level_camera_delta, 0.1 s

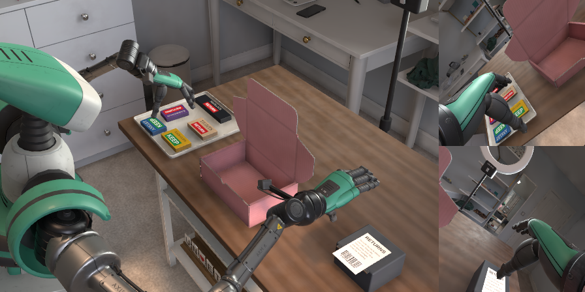R 263 824 886, 53 76 38, 61 -65 46, 96, tips 15 -12 123, 21 106 124, 4 106 125, -13 107 122, -28 104 102. L -161 853 1307, 0 100 0, -91 0 -41, 96, tips 15 12 123, 21 -106 124, 4 -106 125, -12 -107 122, -28 -104 102. Base. Camera 1042, -2 60 80, 100 3 0

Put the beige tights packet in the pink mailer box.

R502501497500500500500t500500500i500500500m500500500r500500500l500500500 L502499498500500500500 B491522531
